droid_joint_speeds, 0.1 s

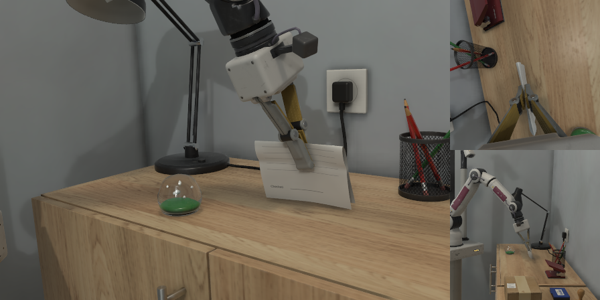R joints -14 29 101 2 27 58, 616 152 943, 38 11 -92, -64 -69 -35, 1. Camera 453 -524 1090, 6 98 -19, 100 -7 -5

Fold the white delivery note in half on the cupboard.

[0.00, 0.00, 0.00, 0.00, 0.00, 0.00, 1.00]
